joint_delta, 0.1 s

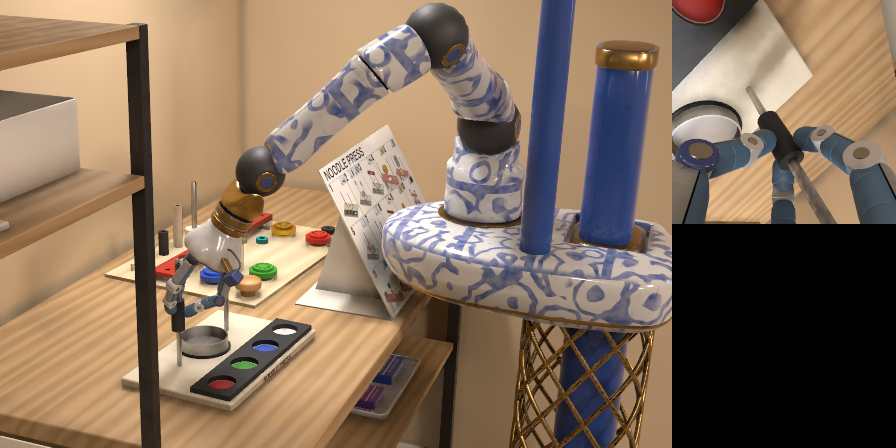R joints -88 52 -41 97 27 19 25, 433 457 122, 48 14 -87, 83 25 50, 17, tips 0 -16 146, 15 8 148, -15 8 147. Torso joints 594. Base. Camera -262 1713 725, 32 -90 -31, -94 -34 3

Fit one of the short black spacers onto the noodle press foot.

R497529510509508449511484t500504499i494495497m503497498 B500500500
